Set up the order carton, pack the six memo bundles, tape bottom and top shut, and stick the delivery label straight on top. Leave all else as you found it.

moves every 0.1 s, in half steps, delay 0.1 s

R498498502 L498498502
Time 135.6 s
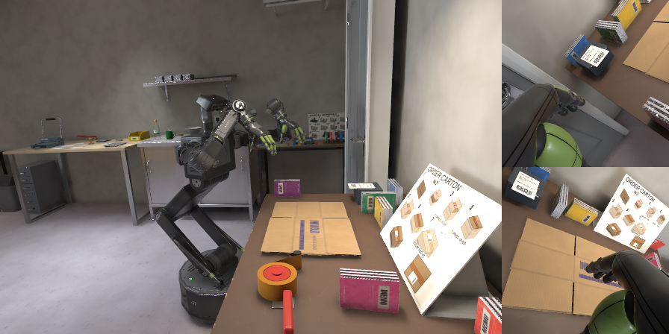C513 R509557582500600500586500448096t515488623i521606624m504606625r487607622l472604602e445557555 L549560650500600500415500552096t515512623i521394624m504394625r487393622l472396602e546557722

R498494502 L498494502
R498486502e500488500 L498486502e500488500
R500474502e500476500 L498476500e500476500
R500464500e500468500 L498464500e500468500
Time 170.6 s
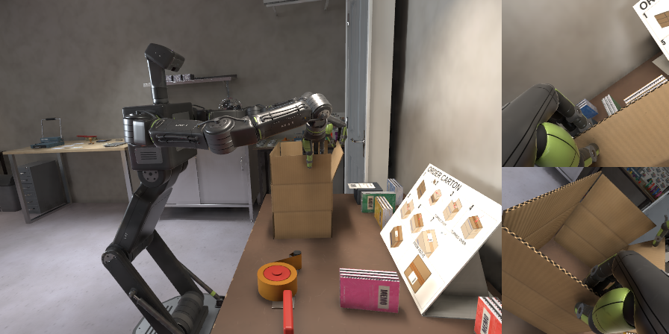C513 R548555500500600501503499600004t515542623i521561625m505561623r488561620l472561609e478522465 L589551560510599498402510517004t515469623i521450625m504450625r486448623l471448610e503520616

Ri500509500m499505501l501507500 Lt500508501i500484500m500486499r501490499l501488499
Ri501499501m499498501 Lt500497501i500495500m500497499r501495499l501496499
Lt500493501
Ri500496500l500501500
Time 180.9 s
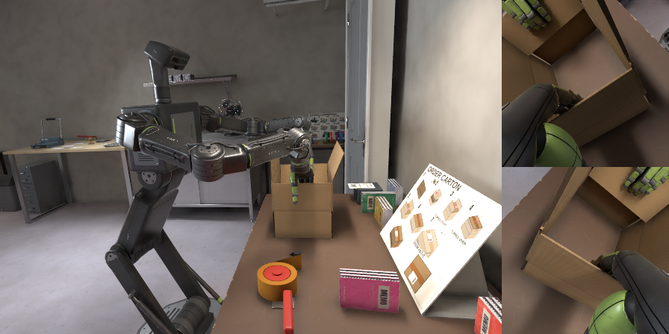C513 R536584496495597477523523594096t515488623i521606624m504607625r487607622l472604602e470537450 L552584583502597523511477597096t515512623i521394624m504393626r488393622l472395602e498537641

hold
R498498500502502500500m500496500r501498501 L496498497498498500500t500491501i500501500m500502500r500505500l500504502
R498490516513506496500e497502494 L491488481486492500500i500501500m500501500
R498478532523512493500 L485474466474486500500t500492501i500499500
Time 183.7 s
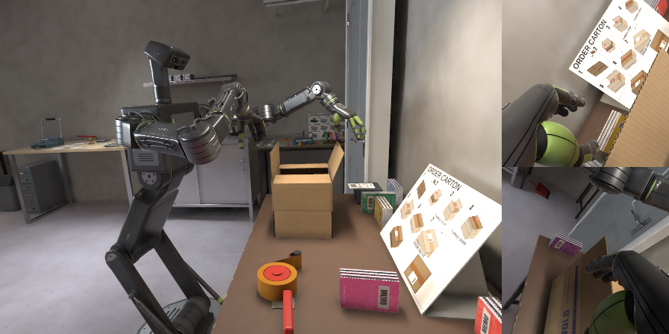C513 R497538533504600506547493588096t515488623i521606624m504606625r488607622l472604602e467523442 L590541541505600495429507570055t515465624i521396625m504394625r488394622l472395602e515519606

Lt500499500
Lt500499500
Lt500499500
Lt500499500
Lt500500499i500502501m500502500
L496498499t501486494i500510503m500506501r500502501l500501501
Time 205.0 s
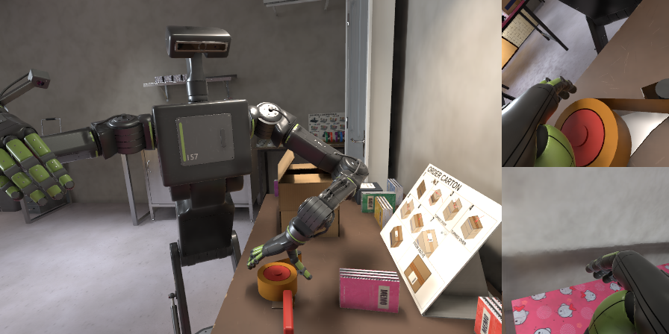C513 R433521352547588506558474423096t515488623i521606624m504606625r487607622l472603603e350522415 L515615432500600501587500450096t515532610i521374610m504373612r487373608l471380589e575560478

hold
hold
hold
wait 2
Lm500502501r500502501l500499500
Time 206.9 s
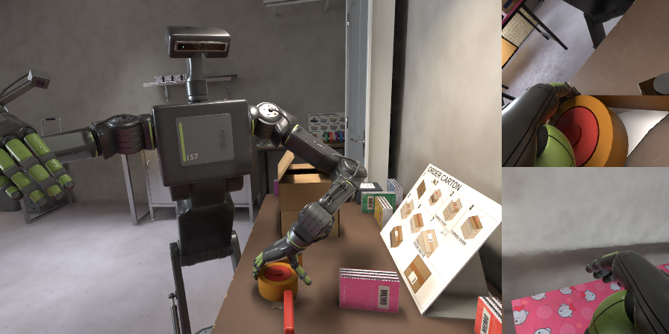C513 R433521352547588506558474423096t515488623i521606624m504606625r487607622l472603603e350522415 L515618432500600500587500450096t515531612i521384618m504390624r487391620l472397603e575561478

Lt501469512i499519506m500509500
Lt502460511i499523506m500513501
Lt502466506
L500498502500498500500t502464503i499522505m500516503r500506501l500504502
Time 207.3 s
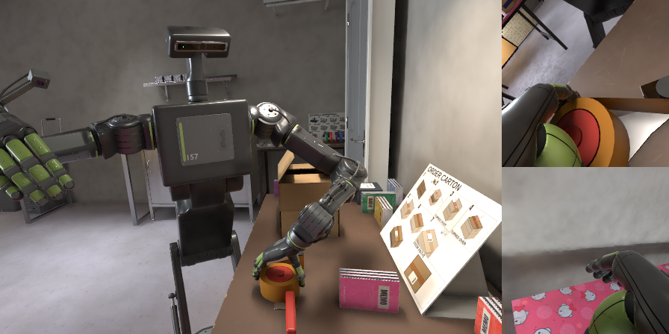C513 R433521352547588506558474423096t515488623i521606624m504606625r487607622l472603603e350522415 L515618432500600500587500450096t515512621i521395622m504394623r488392621l472394601e575561478

L499500504i499523505
Lt501466502i499525506m500518503r500506501l500504502
Lt500465502i499526505r500508502
Lm501517501
hold
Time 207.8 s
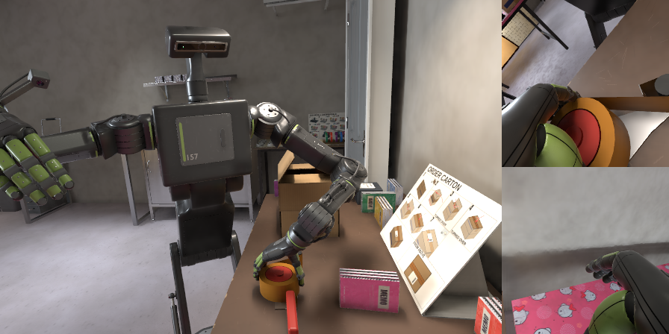C513 R433521352547588506558474423096t515488623i521606624m504606625r487607622l472603603e350522415 L515618432500600500587500451096t517510622i521394623m503395625r487397622l472399604e575561478

hold
Lt498464502r501505501
hold
Lt496464501
L501492504
L499476504
L500448502t495466501i499530505m502520501
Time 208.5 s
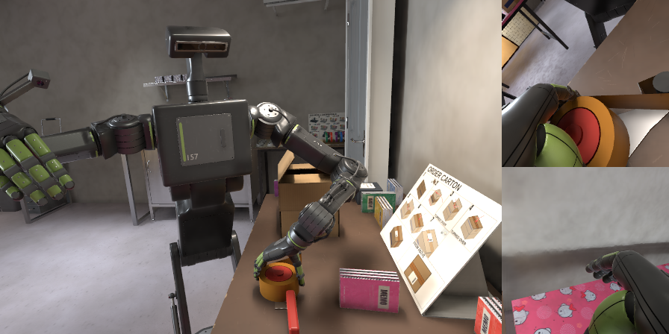C513 R433521352547588506558474423096t515488623i521606624m504606625r487607622l472603603e350522415 L515617432500600501587500451096t518509623i521391622m503393625r487395621l472399604e575560478

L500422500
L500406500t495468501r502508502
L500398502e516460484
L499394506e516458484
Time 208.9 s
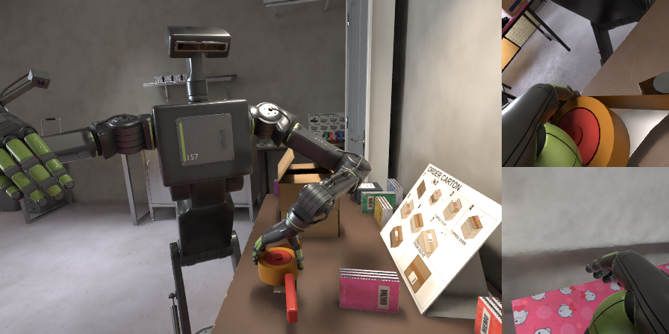C513 R433521352547588506558474423096t515488623i521606624m504606625r487607622l472603603e350522415 L515603432500600500587500451096t516509623i522393622m504393625r487395621l472399604e577556477

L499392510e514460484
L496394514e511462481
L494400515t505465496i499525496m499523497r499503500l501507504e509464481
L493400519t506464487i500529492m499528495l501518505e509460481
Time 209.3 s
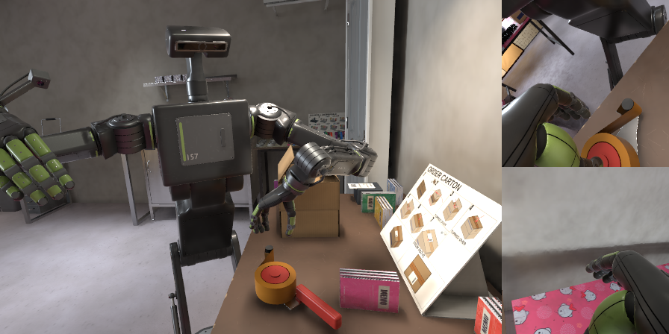C513 R433521352547588506558474423096t515488623i521606624m504606625r487607622l472603603e350522415 L514579433500600500587500451049t512480624i520420627m505411626r489403623l472399604e581547473

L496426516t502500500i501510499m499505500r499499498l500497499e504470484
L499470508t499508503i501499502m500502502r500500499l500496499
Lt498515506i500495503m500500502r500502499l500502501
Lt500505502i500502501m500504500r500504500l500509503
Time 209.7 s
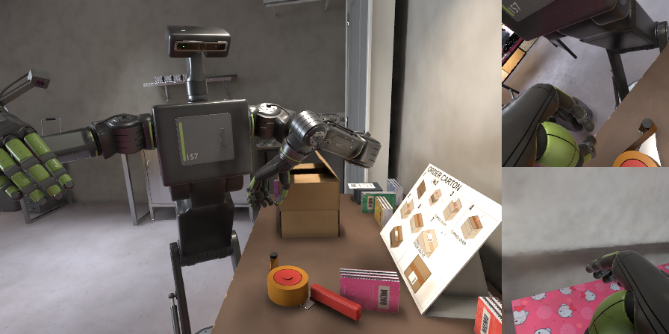C513 R433521352547588506558474423096t515488623i521606624m504606625r487607622l472603603e350522415 L513564436500600500587500451010t516459620i521440623m504429624r488403622l472406607e582540471

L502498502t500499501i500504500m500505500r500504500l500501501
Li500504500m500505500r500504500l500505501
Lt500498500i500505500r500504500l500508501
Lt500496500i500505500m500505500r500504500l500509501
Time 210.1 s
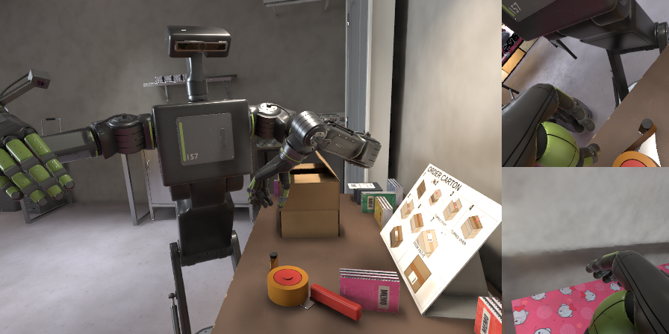C513 R433521352547588506558474423096t515488623i521606624m504606625r487607622l472603603e350522415 L513564436500600500587500451017t515468625i521439625m504432625r488407622l472408608e582540470

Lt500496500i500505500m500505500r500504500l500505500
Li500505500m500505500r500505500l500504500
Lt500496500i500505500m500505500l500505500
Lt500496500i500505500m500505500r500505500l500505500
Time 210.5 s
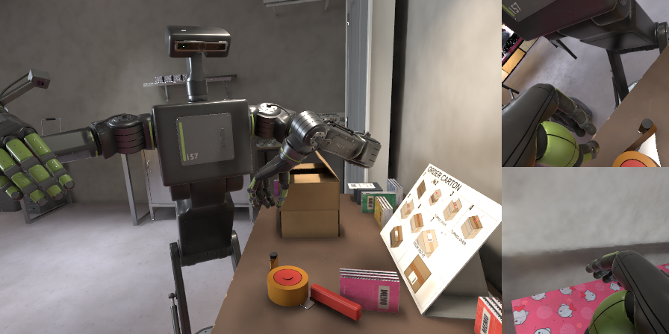C513 R433521352547588506558474423096t515488623i521606624m504606625r487607622l472603603e350522415 L513564436500600500587500451008t515464625i521445626m504439625r488412622l472418609e582540470

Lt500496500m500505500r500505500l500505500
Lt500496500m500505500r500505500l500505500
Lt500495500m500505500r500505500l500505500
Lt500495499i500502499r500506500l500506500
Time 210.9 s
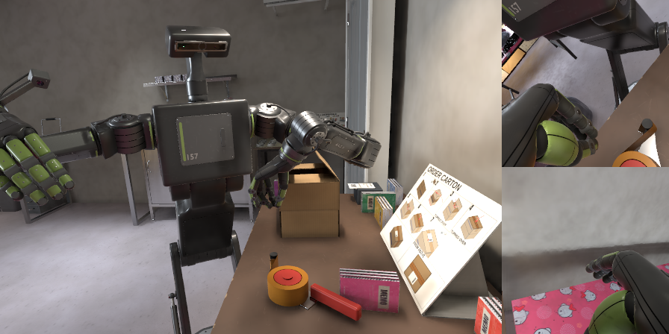C513 R433521352547588506558474423096t515488623i521606624m504606625r487607622l472603603e350522415 L513564436500600500587500451000t515461625i521449626m504445625r488418622l472425609e582540470

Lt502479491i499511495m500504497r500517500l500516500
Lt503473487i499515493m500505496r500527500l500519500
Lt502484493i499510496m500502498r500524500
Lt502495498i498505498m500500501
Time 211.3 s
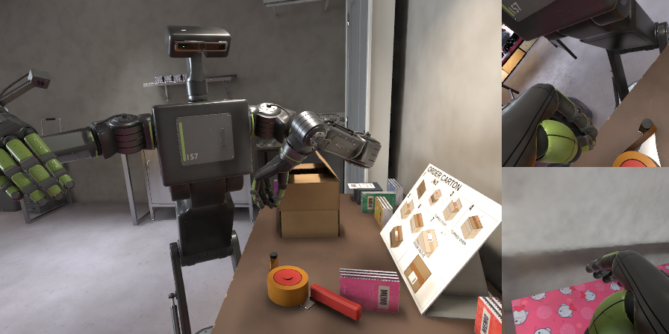C513 R433521352547588506558474423096t515488623i521606624m504606625r487607622l472603603e350522415 L513564436500600500587500451000t514454623i523449626m504448624r488435622l471440610e582540470

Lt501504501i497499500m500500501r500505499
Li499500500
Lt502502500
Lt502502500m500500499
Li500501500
